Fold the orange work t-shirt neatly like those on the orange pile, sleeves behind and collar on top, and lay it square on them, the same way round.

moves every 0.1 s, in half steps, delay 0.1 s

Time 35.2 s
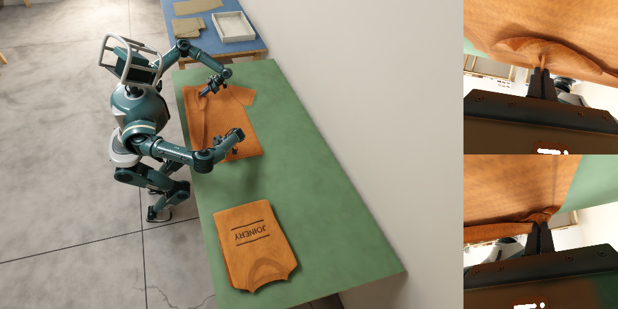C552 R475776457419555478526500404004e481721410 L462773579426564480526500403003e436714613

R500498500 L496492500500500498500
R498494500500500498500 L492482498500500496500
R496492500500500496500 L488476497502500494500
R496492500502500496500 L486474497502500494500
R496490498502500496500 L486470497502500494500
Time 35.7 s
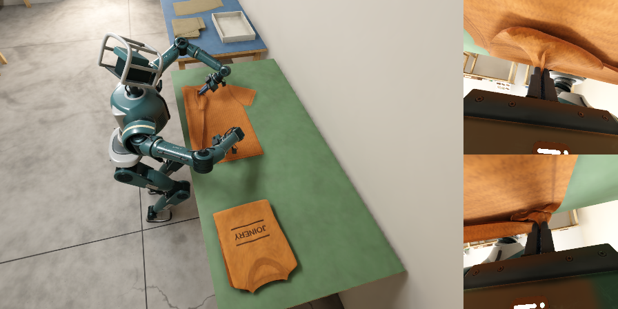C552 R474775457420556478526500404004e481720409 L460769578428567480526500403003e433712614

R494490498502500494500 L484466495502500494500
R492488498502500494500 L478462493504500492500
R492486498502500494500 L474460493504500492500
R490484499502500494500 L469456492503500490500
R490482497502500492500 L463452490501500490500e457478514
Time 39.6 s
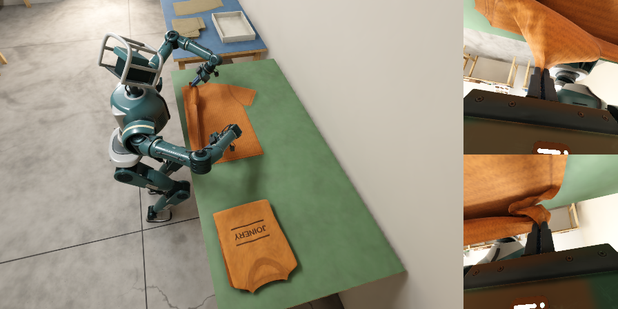C552 R471771457422559479526500404004e479717406 L449751575433572482526500403003e420705620

R494490498502500496500 L474462493503500490500
R492490496502500494500 L467458492503500490500
R492488496502500494500 L463458490503500488500
R490486497502500494500 L459456488503500488500e456486508
R488488497502500494500 L455456488503500488500e456484506
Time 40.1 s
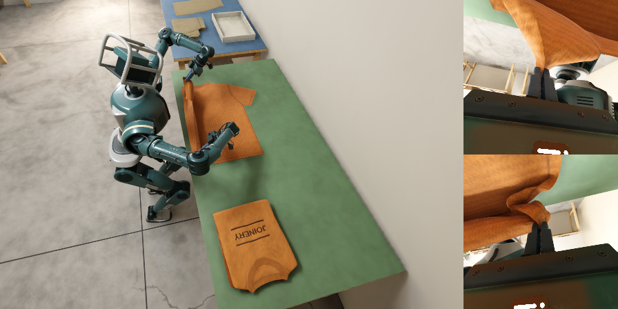C552 R470768456425563480526500403004e477715403 L441740573442580484526500403003e411702622

R488488497502500494500 L451458489503500488500e456490506
R488488497502500494500 L445464487503500488500e454492505
R488490497502500494500 L443480485504500492500e458498506
R488494497502500494500 L443494485502500496500
R488496497 L447508485
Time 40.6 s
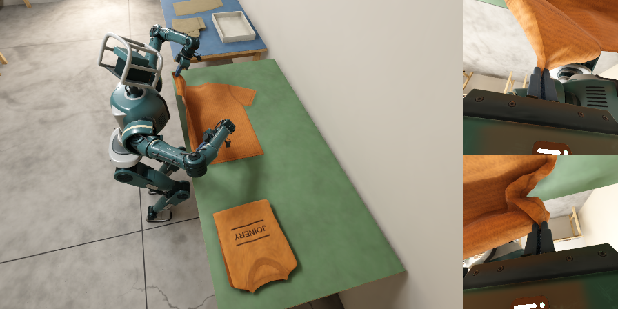C552 R466765455429568481526500403004e474712399 L427731570451586487526500403003e399700624

R488498497 L453518489
R492502496500500502500 L472522494500500502500
L490524497498500504500
R500504500498500504500 L498526498498500508500
R502506500 L500528502498500508500
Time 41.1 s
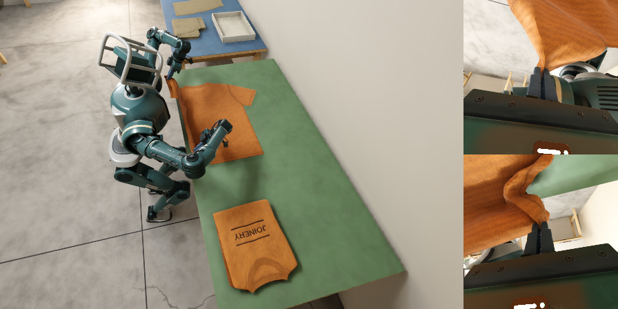C552 R464764454430569481526500403004e473712398 L417735567450586486526500403003e394705626

R502506500498500502500 L504528502498500506500
R502504500500500502500 L504526502498500504500
L502516500
R500502500 L502506500
hold
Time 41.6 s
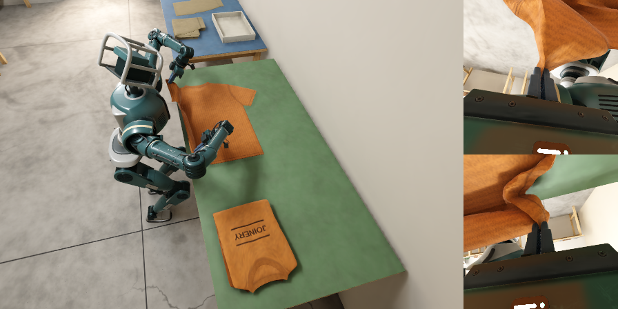C552 R464766454428567481526500403004e474713398 L418742567446583485526500403003e395707627

hold
hold
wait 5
R502500502498500502500 L510500503500500504500
R504500502 L522502507498500506500
R508502502498500504500 L533506508498500508500
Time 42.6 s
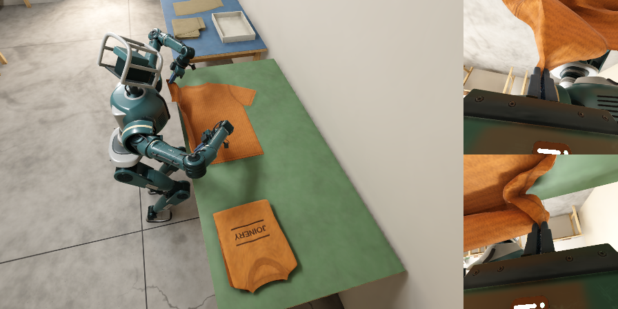C552 R464766455428566481526500403004e474713399 L419742567445582485526500403003e396707627

R508502502498500504500 L539508510499500510500e528484492
R510504503498500506500 L547510511497500512500e537482488
R512506503498500506500 L553512515497500512500e543486488
R514508503498500506500 L559518517497500514500e551490485
R514510503498498506500 L563524516497500514500e557494483
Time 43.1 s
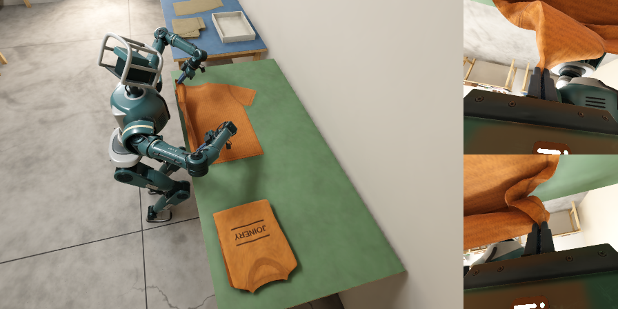C552 R467767455425562480526500403004e476714401 L432745571436575483526500404003e405704624

R516512503498498508500 L563530514495500514500e561500481
R516514505498500508500 L561536515495500514500e561504479
R514514505498500506500 L553538515499500510500
R512512503498500504500 L545536512500502504500
R510512503 L537532510498502502500
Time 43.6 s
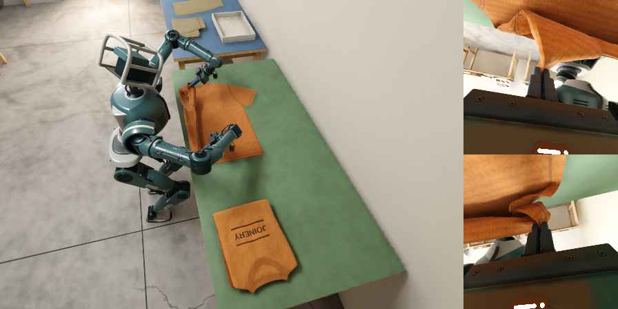C552 R471770457421557478526500404004e479718406 L448754575427566480526500404003e421704619

R508512502 L531530508498500502500
R508508502500500500500e505498510 L524526507
R506506502 L518520503
R502504502500500500500 L510512503500500500500
R500502500
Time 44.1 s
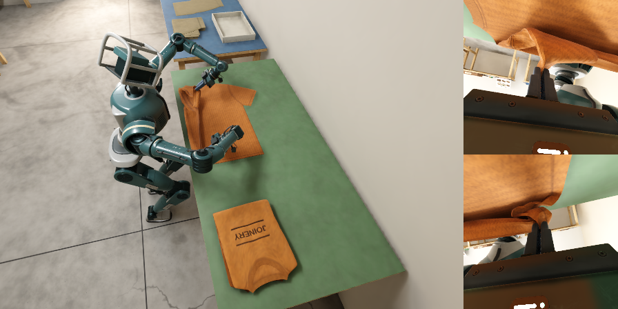C552 R473773457420556478526500404004e480718408 L455761577426565480526500404003e428707616

hold
hold
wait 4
R502502500500500502500 L506504502500500502500
R506504500 L514508503
R508506500 L520514505
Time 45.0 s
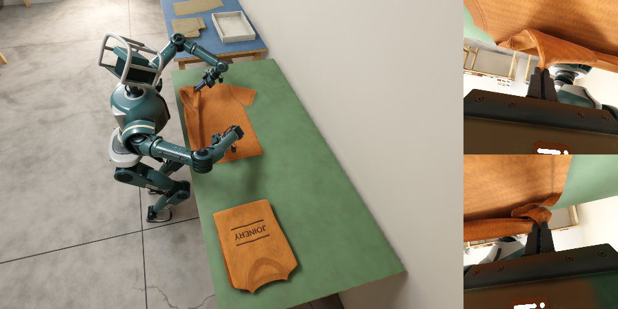C552 R473773457420556479526500403004e480719409 L455761577426564480526500404003e429707615

R508506500498500502500 L524518507500500502500
R510508499 L524524507
R510510501 L525530509
R508510502 L522530507
R508510500 L518528505
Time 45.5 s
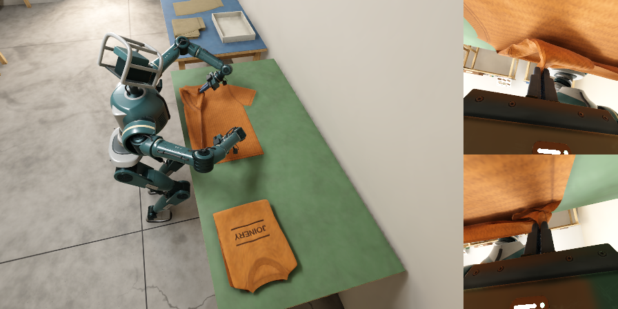C552 R476775457419554478526500403004e481720410 L462767579425563479526500404003e435711612

R506508500 L512524503
R504506500 L508518504
L504510502
hold
L500500500
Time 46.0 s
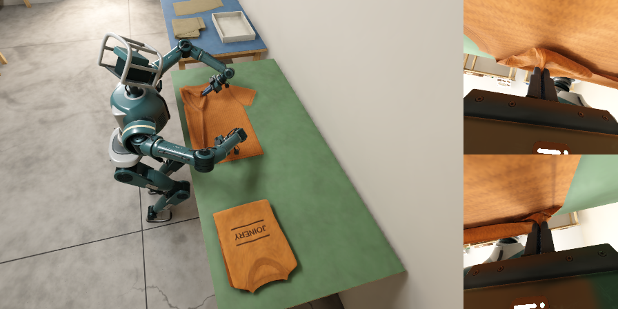C552 R477777457419554478526500403004e482721411 L465772580425563480526500404003e438714611

hold
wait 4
R502502496500500500510 L500502500500500500510
R504504494500500500516 L502504500500500500516
R504504494 L502506502
R504502494500500498510 L502506502500500498516
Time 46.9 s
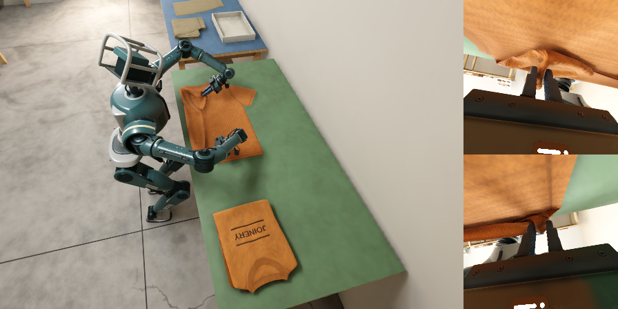C552 R478777456419555478526500403020e482722411 L465773580425563480526500404018e438714611

R504502492 L504504500e502492496
R506502492502500498512 L504502500500500498512e504494496
R508502492502500498500 L506502502
R508500494502500496512 L506504504502500496511
R510500493 L508502502
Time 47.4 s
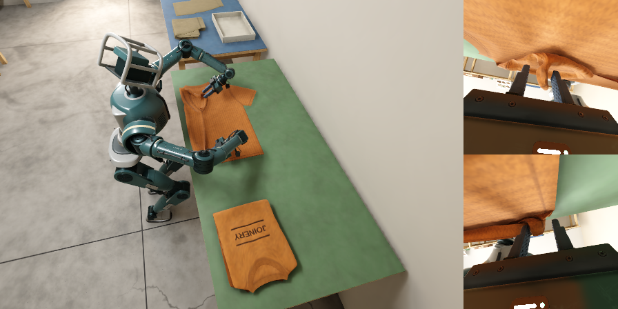C552 R479778454420556479526500403045e481722410 L466774581426564480526500404044e439714610

R512502493500500496506 L510500501502500496506
R512502495502500494500 L512502503502500494500
R514498501503500490500 L512500503501500490500
R516494503503500486500 L516496505503500488500
R520492505505500482500 L520494505503500486500
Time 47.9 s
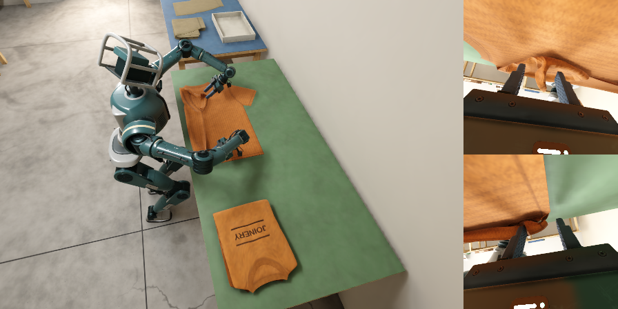C552 R483777453424562480526500403055e480721409 L469774581431570481526500404055e439713610

R526488507505500482500 L524492507505500484500
R531484510505500482500e498476504 L529488508505500484500
R535480512505498482500 L535486508503500484500
R537478510505498482500 L535484508503500486500
R541474512505500480500 L539480510505500484500
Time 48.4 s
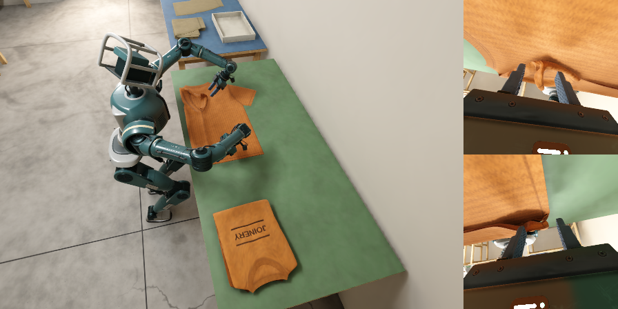C552 R491773456436575482527500404055e480716409 L477771584442580484527500404055e438710610

R539476510505500482500 L539482510505500486500e507482488
R524484507503500490500 L524488507501500490500
hold
R500500500
R500500500
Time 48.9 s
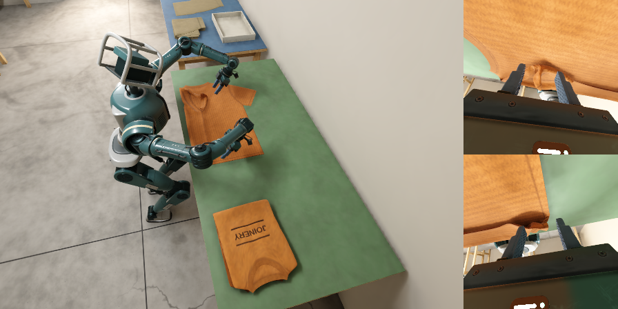C552 R497769457444582485526500404055e480712410 L483768585449585485527499404055e440707608

hold
R500502502496506498500
R498504502488518497500
R496504502480526497497
R494504502478526497500
R494504504480526495500
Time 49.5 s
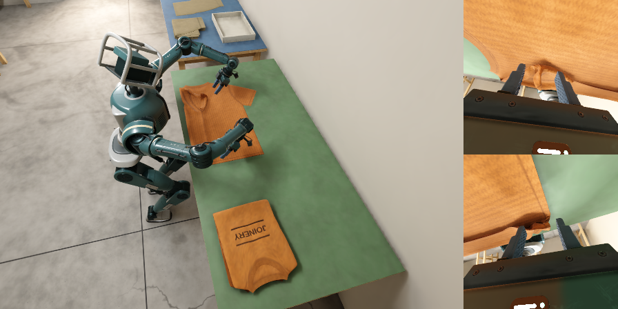C552 R497770458444581484515491402052e480712411 L483768585449585485527499404055e439707608

R496504504480528495500
R496506502480528495496
R496506502480526497500
R494504502480526497500e501488510
R496504504478528495500
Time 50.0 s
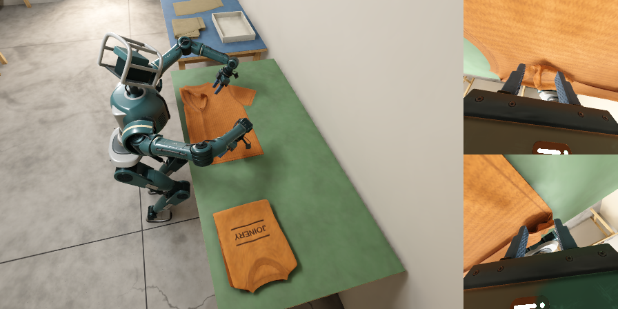C552 R495771458442580482490472405048e480711412 L483768585449585485527499404055e439707608

R496504504478528495497
R496506502480526497500
R494506502480526497500
R494506504480528495500
R496504504480528495497
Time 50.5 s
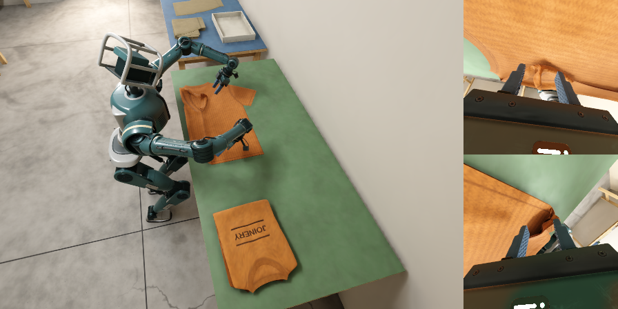C552 R494773459440578481466454418045e481709415 L483768585449585485527499404055e439708608

R496504502480526497500
R496504502480526497500
R496506502480526497500
R496506504480526495497e501490510
R494506504478528495500
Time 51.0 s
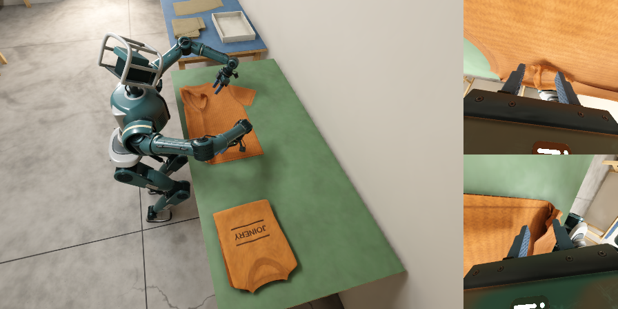C552 R493774460438576481446441440042e481708417 L483768585449585485527499404055e439708608

R494504502478528497500
R496504502480526497500
R496504504480526495497
R496504504480528495500
R496504502484522497500
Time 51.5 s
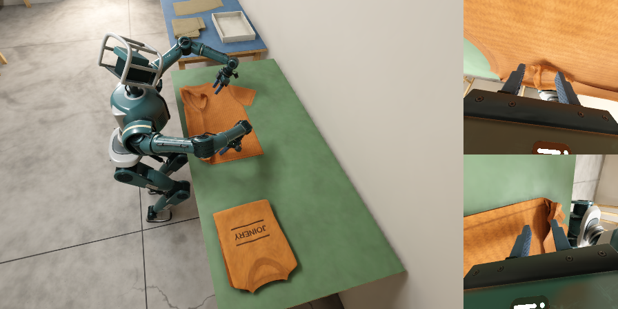C552 R492775461436575482432434469036e481706419 L483768585449585485527499404055e439708608

hold
hold
hold
R496500496500500502500
R492500494498500504500
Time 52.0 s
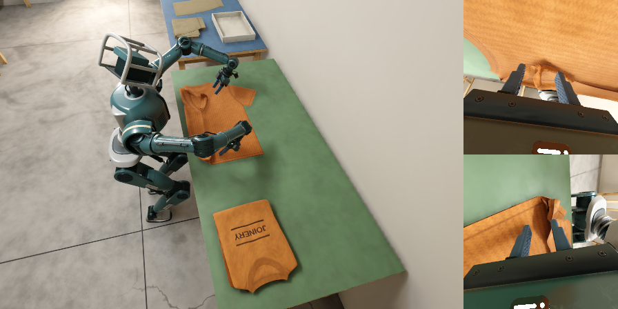C552 R491776461435574482428433480036e481706419 L483768585449585485527499404055e439708608

R488502493498500506500
R483502491498500506500
R479500491498500508500
R477500491498500508500e498498496
R477504491498500508500
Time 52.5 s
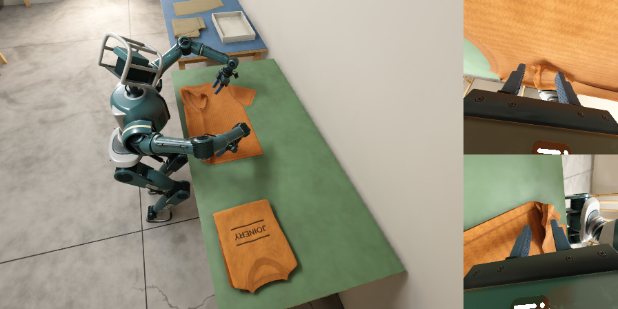C552 R487776459431570481433428482036e481707417 L483768585449585485527499404055e439708608

R480504493498500506500
R484506497
R490508499
R494506498
hold
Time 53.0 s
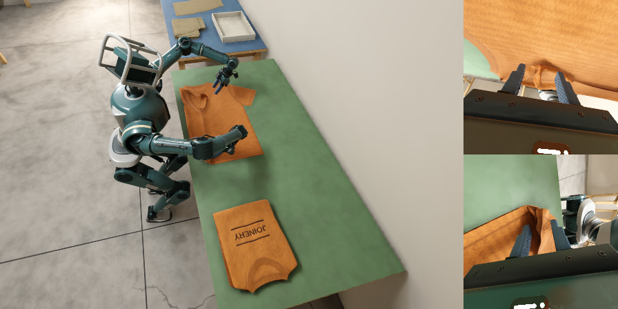C552 R483777458428567481435426482036e481707416 L483768585449585485527499404055e439708608

hold
R500498500500500502490
hold
hold
hold
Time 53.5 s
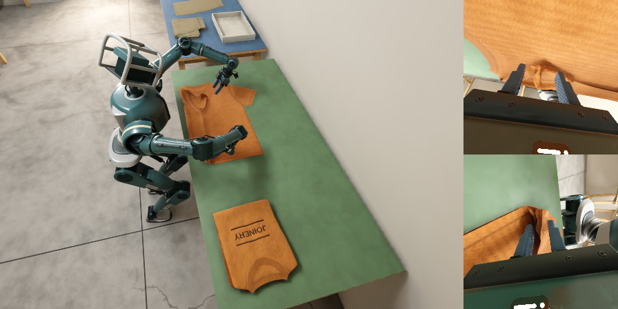C552 R482777458428567481436425482026e481707416 L483768585449585485527499404055e439708608

R500500500500500500490
hold
hold
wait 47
R500500500500500500492
R500500500500500500492
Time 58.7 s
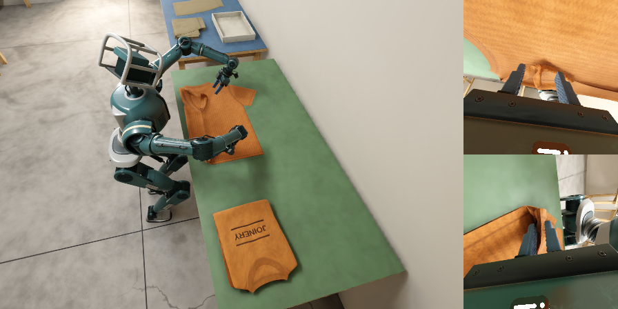C552 R482777458428567481436425482016e481707416 L483768585449585485527499404055e439708608

R500500500500500500490
hold
hold
hold
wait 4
R496492498500500494500
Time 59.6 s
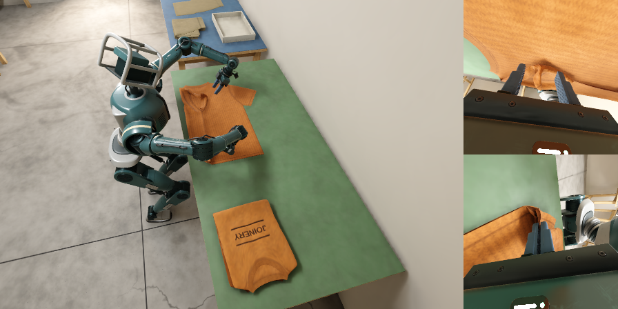C552 R482777458428567481436425482002e481707416 L483768585449585485527499404055e439708608

R490480497501500490500
R486472495503500488500
R484470495503500488500
R480468493505500484500
R475464491507500480500
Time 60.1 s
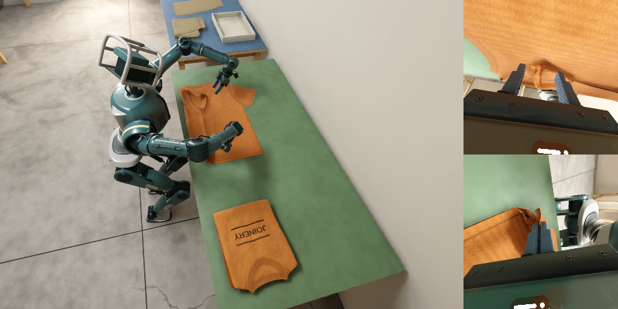C552 R479771457435574482429433481002e477702410 L483768585449585485527499404055e439708608

R469464490507500478500e459462456
R463466490507500478500e459476452
R459468488507500476500e457494440
R457472484507500474500
R455478484507500474500
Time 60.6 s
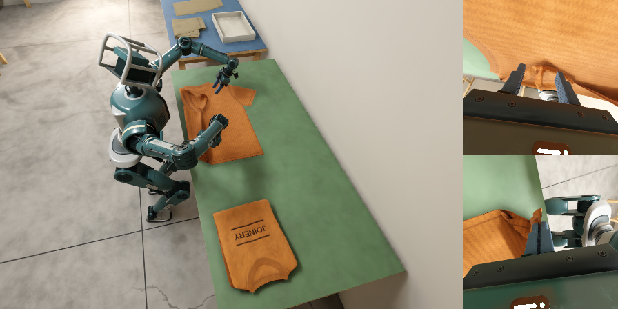C552 R469762454454588487415452477002e466696397 L483768585449585485527499404055e439708608

R455484486507500474500
R461492488507500478500
R463498488507500480500
R467502490505500484500
R471502492503500486500
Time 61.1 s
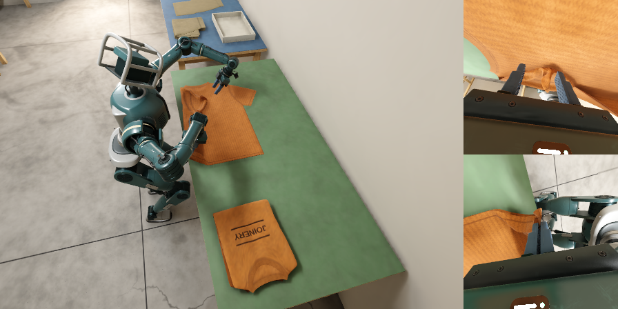C552 R458759451474596493407474475002e453696384 L483768585449585485527499404055e439708608

R478502493503500488500
R482502493503500490500
R490500495
R496500498
hold
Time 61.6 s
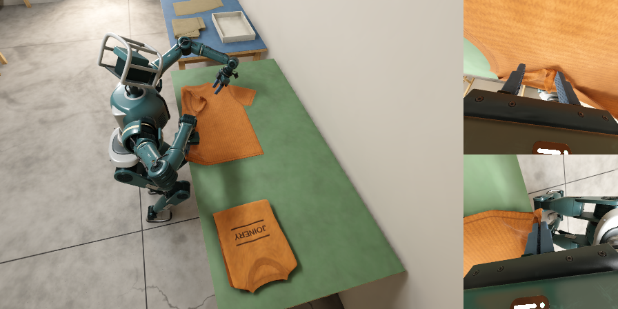C552 R453760449483598496405482474002e448699379 L483768585449585485527499404055e439708608

hold
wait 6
R506500502498500504500
R514500505498500508500
R518502505497500510500
R520502505497500510500e517488519
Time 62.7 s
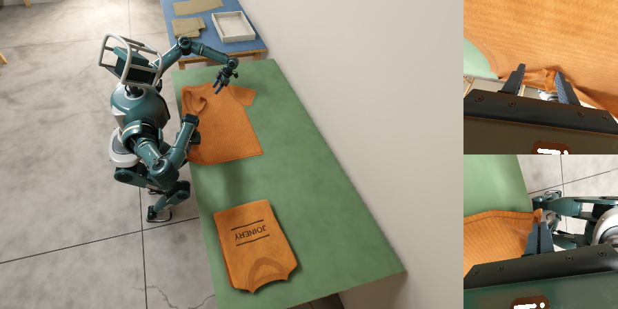C552 R455760450480598495406479474002e450698380 L483768585449585485527499404055e439708608

R522504507497500514500e521488523
R527504509495500516500
R531508508495500518500
R533508510495500520500
R535510510493500524500
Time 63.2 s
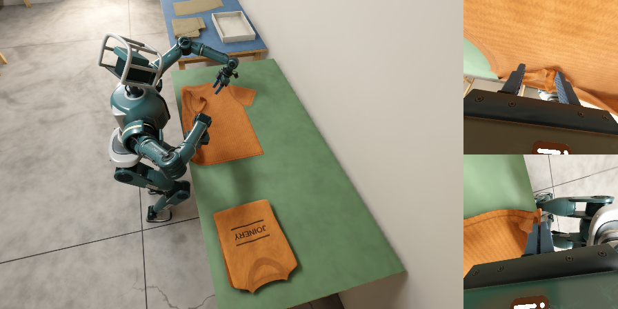C552 R461761452466594491410465475002e457696387 L483768585449585486527499404055e439708608

R535514510491500527500
R535518510493500524500
R533518510493500524500
R533520510493500524500
R533524510493500522500e539518550
